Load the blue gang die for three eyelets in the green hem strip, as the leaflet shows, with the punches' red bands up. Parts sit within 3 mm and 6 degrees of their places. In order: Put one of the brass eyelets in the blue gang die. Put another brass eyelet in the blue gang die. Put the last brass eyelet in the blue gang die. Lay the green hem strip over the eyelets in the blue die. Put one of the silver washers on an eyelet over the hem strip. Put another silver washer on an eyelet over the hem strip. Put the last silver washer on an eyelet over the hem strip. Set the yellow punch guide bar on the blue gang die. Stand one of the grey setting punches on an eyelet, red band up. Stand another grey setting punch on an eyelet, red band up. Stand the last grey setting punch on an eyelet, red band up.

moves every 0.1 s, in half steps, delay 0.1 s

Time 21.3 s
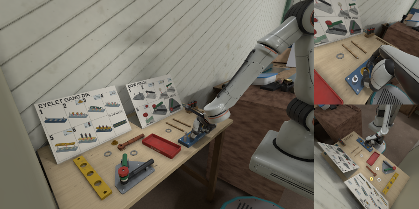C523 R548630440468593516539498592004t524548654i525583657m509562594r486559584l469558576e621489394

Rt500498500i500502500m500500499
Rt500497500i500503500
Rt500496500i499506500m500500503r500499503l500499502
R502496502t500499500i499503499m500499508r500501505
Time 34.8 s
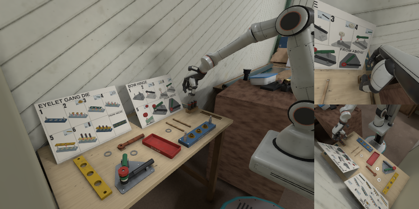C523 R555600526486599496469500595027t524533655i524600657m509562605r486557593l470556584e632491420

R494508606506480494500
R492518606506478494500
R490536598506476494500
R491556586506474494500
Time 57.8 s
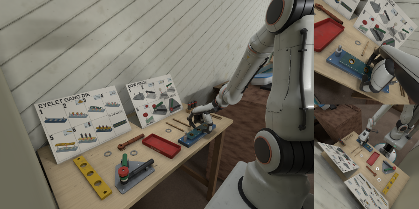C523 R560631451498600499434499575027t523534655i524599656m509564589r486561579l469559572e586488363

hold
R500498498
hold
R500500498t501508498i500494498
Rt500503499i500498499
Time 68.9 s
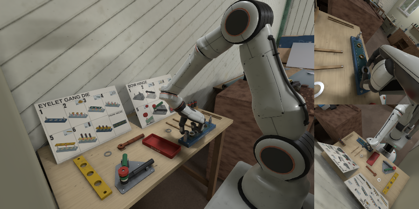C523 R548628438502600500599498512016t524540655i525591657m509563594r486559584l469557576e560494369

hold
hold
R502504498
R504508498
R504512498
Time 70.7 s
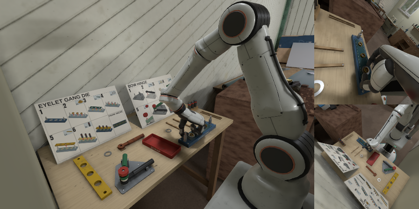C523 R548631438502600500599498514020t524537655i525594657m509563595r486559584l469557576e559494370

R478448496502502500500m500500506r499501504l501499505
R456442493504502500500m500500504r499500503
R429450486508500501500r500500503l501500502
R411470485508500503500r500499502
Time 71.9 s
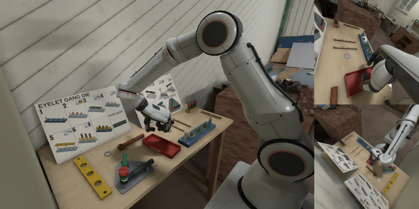C523 R500617431501599515599497512021t524537655i524597657m509562605r486557594l469555584e541501365

R400506474508498505500
R402504472510498503500
R400502468510498503500
R398504466510500505500
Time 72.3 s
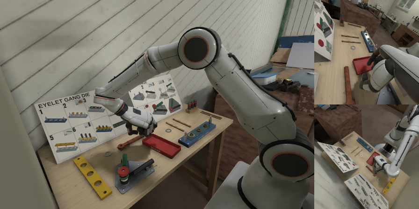C523 R478618426501598522599497512021t524537655i524597657m509562605r486557594l469555584e528510363

R402506466508500505500
R404508466508498505500
R405516464510498505500
R411528465510498503500
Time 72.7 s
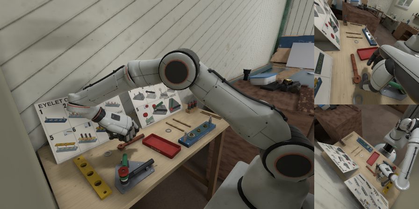C523 R455619419500596528599497511021t524537655i524597657m509562605r486557594l469555584e515523360

R426544472510498503500
R443556479510498505500
R467552487508498505500
R486540495506498504500
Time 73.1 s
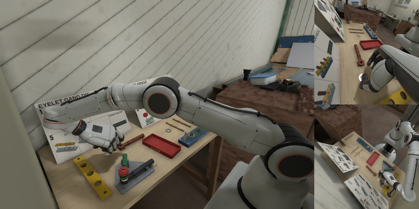C523 R439628413499594535599497511021t524537655i524597657m509562605r486557594l469555584e504542357

R498520500
hold
R502498500
R502498500500500500500
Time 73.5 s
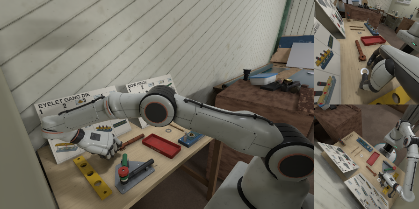C523 R437633412497593537599498512021t524537655i524597657m509562605r486557594l469555584e503546356

hold
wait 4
R504498500
hold
hold
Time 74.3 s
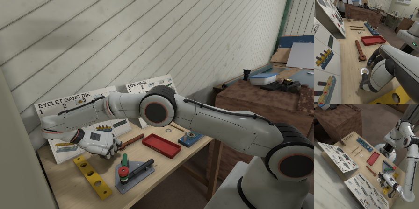C523 R437633412498593537599498512021t524537655i524597657m509562605r486557594l469555584e502546356

hold
R504508500500498500500
R504518502
R504522500
R502518500t500503500i501496500
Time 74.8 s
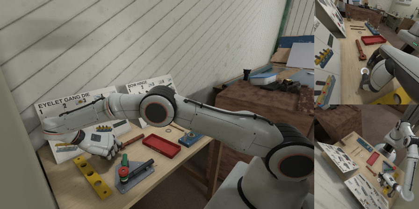C523 R437636412498593537599498512021t524537655i524597657m509562605r486557594l469555584e502547356

Rt500505500i501494500
R502502500500502502500
Ri501495500
R504500500500500500500t499498499i500498499
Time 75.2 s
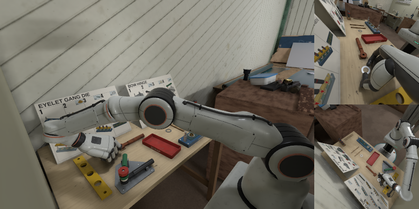C523 R437638412497593538599498512015t525541655i525592657m509562605r486557594l469555584e502548356

Rt500500498i500496498m500500498r500500499l501501499
Rt500503498i500495497m500499495r500500496l501501496
Rt500503499i500497498
Rt500502500i500499500m500500495r500500496l501501496
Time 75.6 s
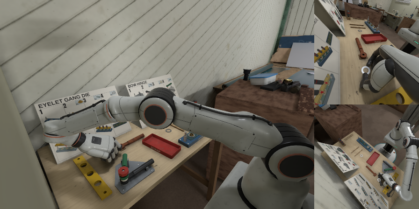C523 R437638412497593538599498512016t524539654i525591656m509562603r486557592l470556583e502548356

Rm500500495r500500496l501501497
Rr500501496l500501497
R502498500t500503499i500496499m500501497r500501497l500501497
R502490500t500503500r500501497
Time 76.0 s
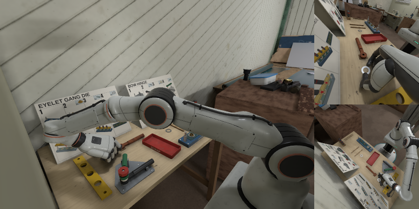C523 R437638412497593538599498512015t524539654i524591657m509561597r486558587l470557578e502548356

R502476500r500501498
R504456500
R504440498
R506418500t501504498
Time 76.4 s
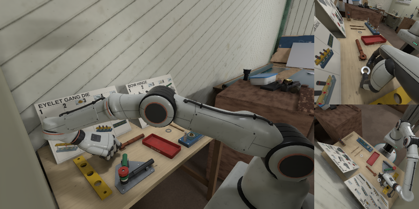C523 R437634412497593538599498512016t524539655i525590657m509562595r486559584l469558576e503546356

R514406505t501505498i501496499m500500499
R543422517m500501497r499501498l500500499
R572450530t500506498i501495498m500501496r499501497l500501498
R591474537i501494497l500501497
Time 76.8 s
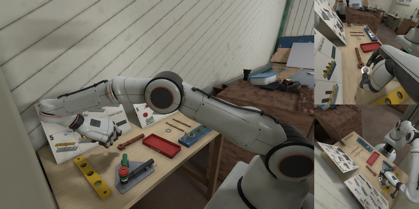C523 R440616414497593537599499512016t525539655i525590657m509563594r486559584l469558576e508533356

R599490538t501507498m500501497r500501497
R605498538t501507498r500502498
R603498538
R605498538r500501499
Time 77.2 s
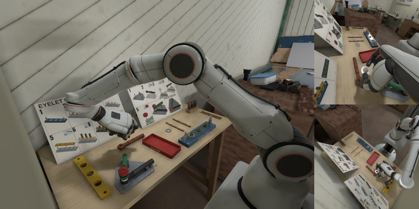C523 R461613422496593538599499512017t525539655i525590657m509564590r486560580l469559573e521515358

R607498537
R606498534
R606498534
R608498535
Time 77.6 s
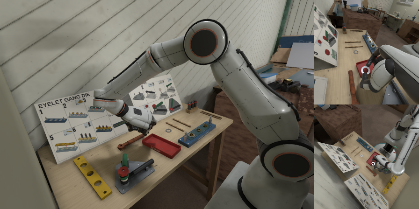C523 R482613430496593537599499513017t525539655i525590657m509564589r486561580l469559573e534504360

R608498533
R604498530
R608500531
R606498529
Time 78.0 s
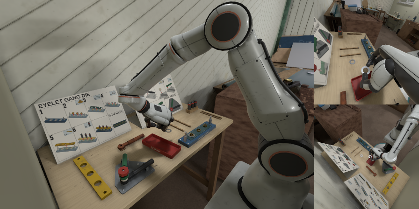C523 R505613437496593537599499512017t525539655i525590657m509564589r486561580l469559573e547496360

R608498529
R606498527502500498500
R604498524
R606498525
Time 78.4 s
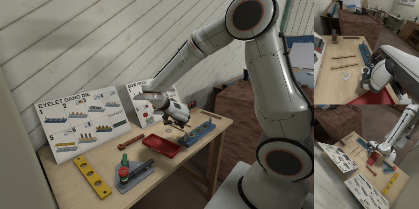C523 R528613443496593537599499513017t525539655i525590657m509564589r486561580l469559573e559490358

R608498525
R609502523
R601510520
R573536516
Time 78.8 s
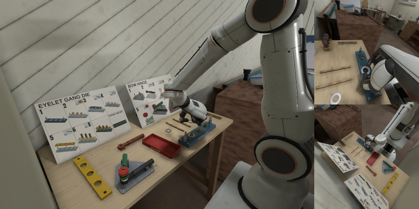C523 R550613448495593537599500513017t525539655i525590657m509564589r486561580l469559573e570487355

R541560509
R518562503
R504546500
R500522500
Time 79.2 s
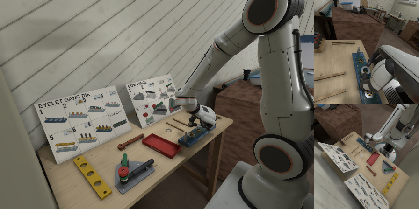C523 R561624451496593537599499513017t525539655i525590657m509564589r486561580l469559573e569489361

Rt501506498i501495498l500501499
Rt500505498
R500500498t500503499i500497499m500499501r500500501l501500501
Rm500499503r500499502l501499502
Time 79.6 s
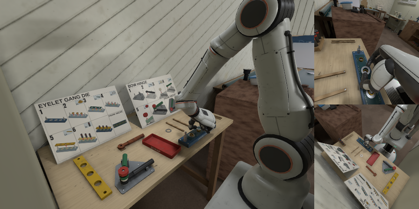C523 R561627451497593538599498512017t525539655i525590657m509564589r486561579l468560572e567490363

R500504498m500499504r500499503l501498503
R500508496r500499503
hold
hold
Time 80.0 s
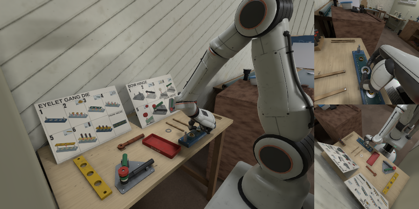C523 R561628450497593538599498512016t525539655i524590657m509563593r486560583l469558575e567490364

hold
Rm500500501r500500501l501500501
hold
R500500498
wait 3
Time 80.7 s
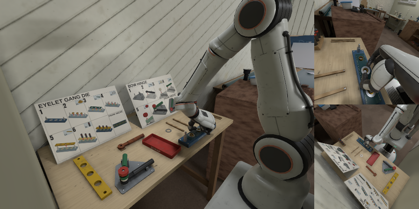C523 R561628450497593538599498512016t525539655i524590657m509563594r486559584l469558576e567490364

R502504500
R502508500
R500512500
R500510500
R500506500
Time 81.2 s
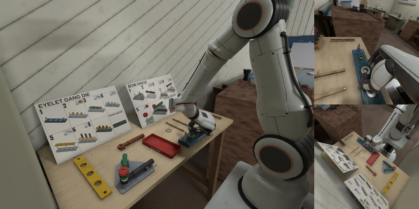C523 R561630450497593538599498512016t525539655i524590657m509563594r486559584l469558576e566491365

hold
hold
R502500498500498500500i500498499
Rt500501500i500499500
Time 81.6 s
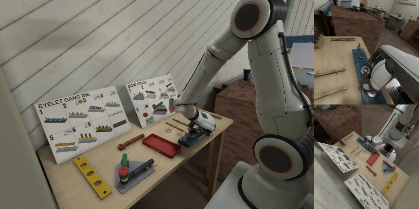C523 R561631450497593538599498512016t525539655i524591657m509563594r486559584l469558576e565491366

Rt500499500i500501500
Rt500498500i500502500
Rt500497500i500503500
R500496500t500499500i500501500
R498482502t499497500i499503500
R490468503500502500500i499504500m500499503r500499502l500499502
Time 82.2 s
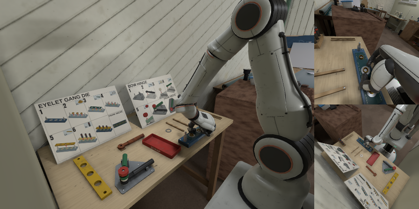C523 R561631450497593538599498513019t525537655i524593657m509563594r486559584l469558576e566491366

R461466511498506500500t499499500m500499507r500498504
R430474523498508500500m500499508r500497505l500499502
R405490531498508500500t500501500m500500506r500498505l500500502
R397504530498508500500i500500499m500500504r500500503l500500502
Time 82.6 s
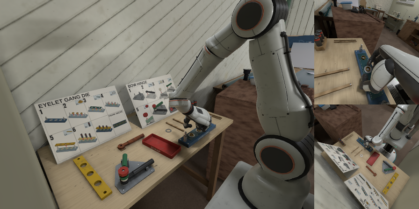C523 R553624453498593537600498510022t524536655i524597657m509562601r486557588l469557578e564491365

R393510530498508500500r500500503l501500502
R395510528498506502500l501500502
R404516526498506502500m500500501r500500502l501500502
R414524521498506502500l500500502
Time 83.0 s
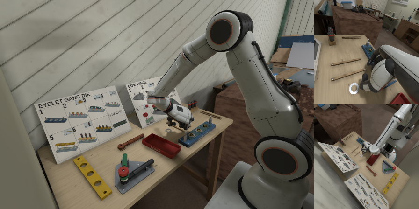C523 R531626459501593536600497503022t524536655i524597656m509562605r486556592l470556581e550500374

R445532514498504502500l500500502
R471532508500502504500
R492520501l500499502
hold
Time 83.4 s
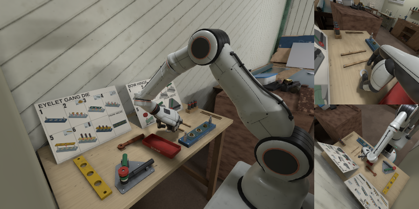C523 R518632463503594534600497498022t524536655i524597656m509562605r486557593l469556583e540509380

Rl501499501
R502498500500500500500
hold
hold
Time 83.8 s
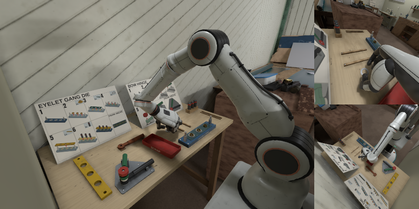C523 R517633462502594534600498499022t524536655i524597656m509562605r486557593l470555585e540509380

R502510498500498500500
R502520498
R502524500
R500518500t500503500i500498500
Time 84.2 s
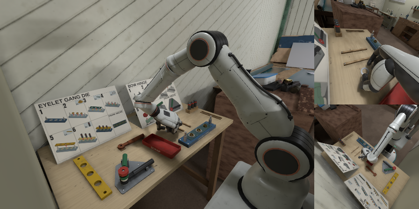C523 R517635462502594534600498499022t524536655i524597656m509562605r486557593l470555585e539510381

R500510500t501505500i501495500
hold
R504500498500502500500t500503500i500495500
R504500498i500495500
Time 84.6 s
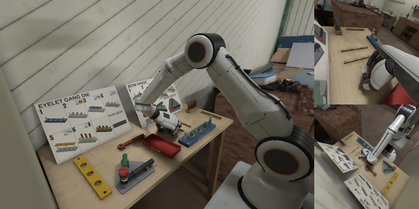C523 R517638463502594535600498499016t525540655i525593656m509562605r486557593l470555585e538512382

Rt499498500i500499500
Rt499500499i500498499m500500498r500501498l500501498
Rt500503498i501496497m500499495r500500496l501500496
Ri501495498r500500496l501501496
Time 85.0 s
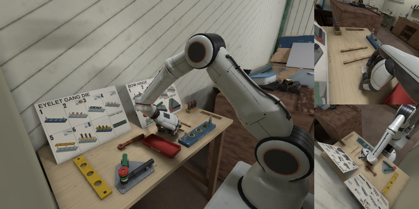C523 R517638463502594534600498499015t524540654i524591657m509562605r486557593l470555584e538512382

Rt500506499i501493498m500500495r500500496l501501496
Rt500504499i501495499m500500495r500500496l501501496
Rt500503500i501497499r500500496l500500497
R502492500t500504499i501496498m500500496r499501496l500500497
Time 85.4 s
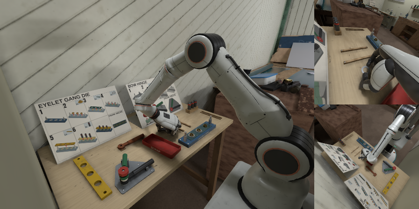C523 R517638463502594534600498499015t525540654i525591657m509561598r486557588l471557579e538512382

R504480500m500501496r499501497l500501497
R512466499500498500500t500503499i500497499r499502498l500501498
R526456500500496500500m500501499r500502499
R554456504500494500500m500501501
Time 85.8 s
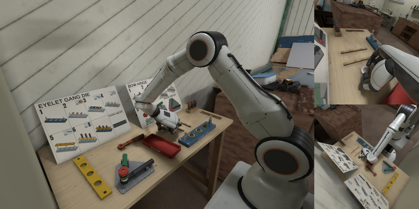C523 R518634463502594534600498499016t525540655i525591656m509562593r486558583l470558575e540510380

R582462507500494500500t500504499i500496499m500501500
R598472506500496500500i501496498m500501499r499501499l500501499
R602480504500496500500t500505498i501495498m500501497r499502498
R604484502500496498500t500506498i501494498r500501497l500501498
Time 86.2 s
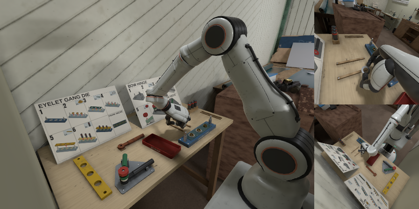C523 R533627464500594534600499504016t525540655i524591657m509563593r486559583l469558575e551501376

R604484498500496498500m500500498r500501498
R601486496502496498500m500500498r500501498
R601488494502496498500i501494497
R597496492500496498500l500500499
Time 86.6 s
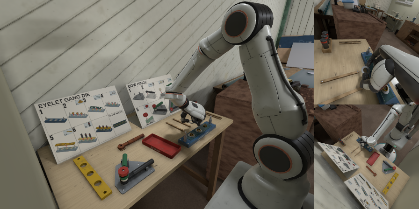C523 R555624464498594534600499508016t525540655i525591657m509564590r486561580l469559573e563494371

R583506493500496498500
R555518494
R528524496502498498500
R510516499
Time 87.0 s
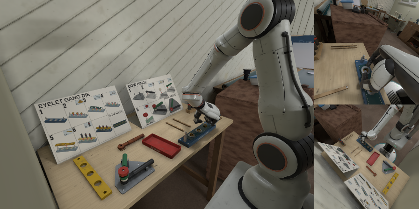C523 R572625463497594534599499512016t525540655i525591657m509564589r486561580l468559572e571491368

R504506498500500498500
hold
Rt500505498i500496498
R500500498t500503499i500497499m500500502r500500501l501500501
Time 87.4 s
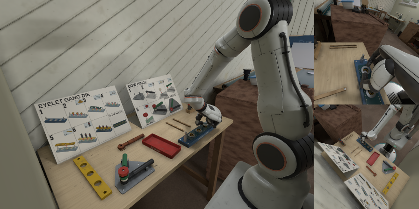C523 R574627463497594534599498513016t525540655i525591657m509564589r486561579l468559572e571491369

R500506498m500499503r500499503l501499503
R500514498m500499504
R500516498m500499503r500499503l501499503
R502514500
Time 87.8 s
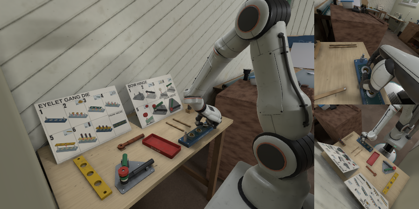C523 R574629462497594534599498513016t525540655i524591657m509563592r486560582l469558575e570492370

R502508500
hold
R500498498
hold
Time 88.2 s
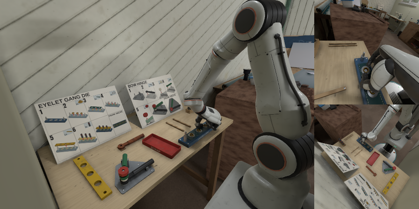C523 R574631463497594534599498513016t525540655i524591657m509562594r486560584l469558576e569493372

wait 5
Rt500502499i500498499m500500501
R500500498500498500500t500501500i500499500m500500501
Rt500499500i500501500m500500499
Rt500498500i500502500m500500499
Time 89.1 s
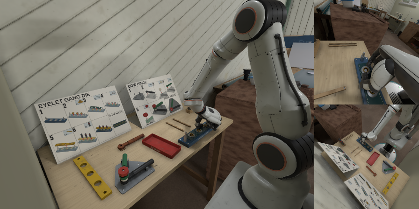C523 R574631462497594534599498513016t525540655i524591657m509562594r486560584l469558576e569493372

Rt500497500i500503500
R502496500t500499500i499500500
R500482500t499495501i499504500m500500501
R498464498500502500500t498491504i499509501m500499506r500499503l500499502
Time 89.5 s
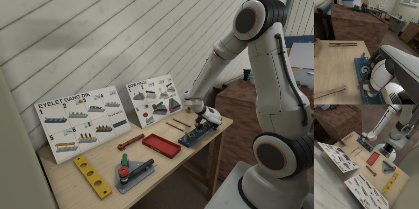C523 R574631462497594534599498513019t525537655i524593657m509562593r486560584l469558576e570493372

R487442493t499494501m500500508l500500504
R477430490500498500500t499497500m500500508l500500504
R469440487498486500500m500500506r500500503l500500504
R469460487496474500500
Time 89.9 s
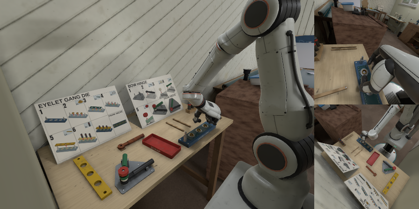C523 R571620461497594534599498513030t523531656i523602658m509562601r486559587l469557580e572489364

R465474487496468498500r500500503l501500502
R463480485496464498500r500500503l501500502
R457484485494462500500
R453486482494464500500r500499502l500499501
